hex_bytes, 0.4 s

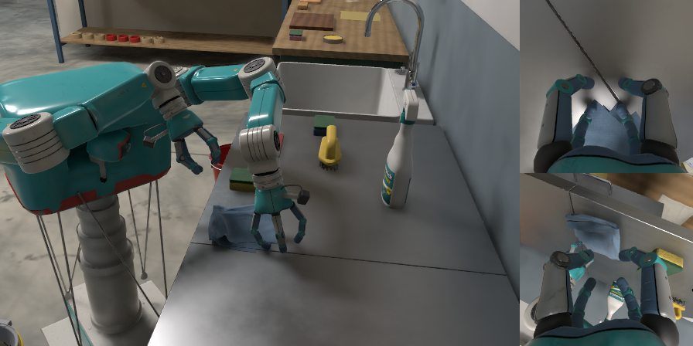R -111 535 963, 52 78 -35, 61 -5 79, 50, tips 0 -32 123, 32 0 123, 0 32 123, -32 0 123. L 58 634 811, 24 94 -24, 1 -25 -97, 48, tips 0 31 123, 31 0 123, 0 -30 123, -31 0 123. Camera 653, 1 50 87, 100 -2 0

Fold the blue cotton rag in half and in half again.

8008008008008008009998008008008008008008008008008008008007F47F3820800800800A2A8007CB8017D58007FF80082B80E839800809
